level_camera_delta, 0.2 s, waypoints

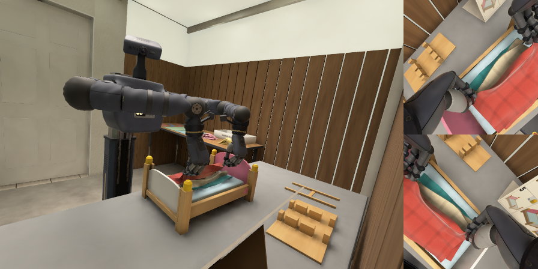R -11 232 624, -37 85 38, 72 52 -46, 0, tips 14 39 124, 20 52 126, 4 50 125, -13 47 122, -27 49 110. L 136 237 767, -37 85 38, -44 -52 73, 0, tips 14 -45 122, 22 -50 126, 4 -48 124, -13 -47 122, -28 -49 110. Base. Camera 390, 2 16 99, 99 -13 0

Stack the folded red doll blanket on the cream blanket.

R509508490506500506501t502515495i499489496m501497499r500500500l500500500 L509509490507500506500t502490496i498511495m500502499r500500500l500499500 B500500500
